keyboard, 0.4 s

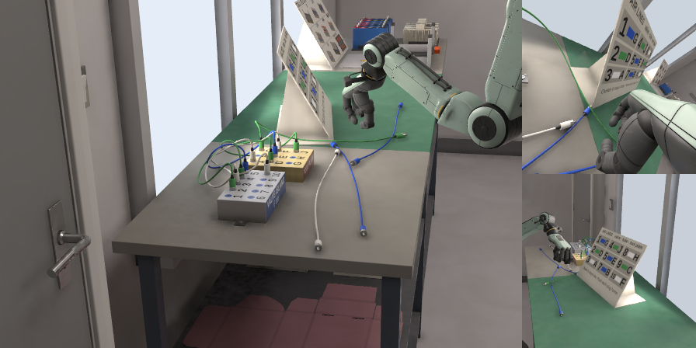R 247 606 1958, 13 99 5, -37 0 93, 15, tips 22 32 129, 23 81 131, 8 52 90, -13 48 80. Base. Camera 673, -1 35 94, 100 4 0

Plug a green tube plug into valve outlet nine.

> d31 f2 w6 k1 e26 j9
